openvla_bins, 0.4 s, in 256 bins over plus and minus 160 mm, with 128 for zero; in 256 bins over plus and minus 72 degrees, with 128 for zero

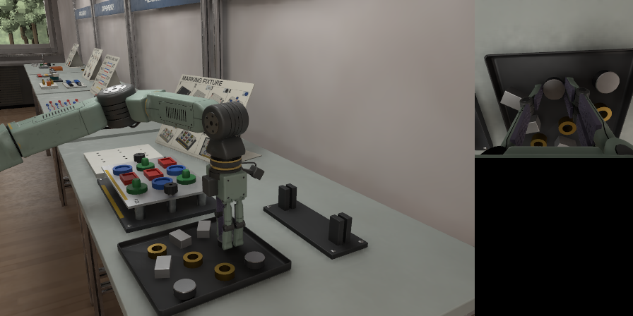R -22 161 844, 0 95 31, 48 27 -83, 39. Base. Camera 1305, 0 -95 -31

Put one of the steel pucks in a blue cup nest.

128 128 128 128 128 128 60 128 128 128
